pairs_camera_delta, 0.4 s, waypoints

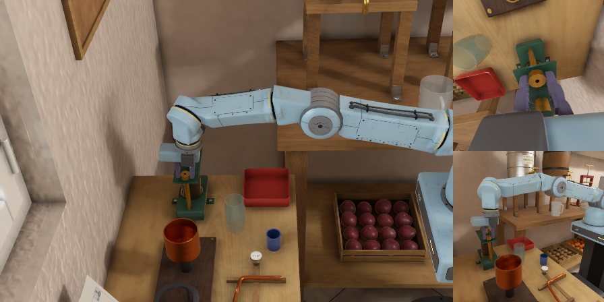R -98 60 1631, -1 78 63, -100 -4 4, 25. Camera 1224, -6 -78 -62

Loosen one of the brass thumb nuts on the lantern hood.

position x=-2 y=-6 z=+7 rotation rx=+2.2 ry=-31.2 rz=-25.0 grip=-8
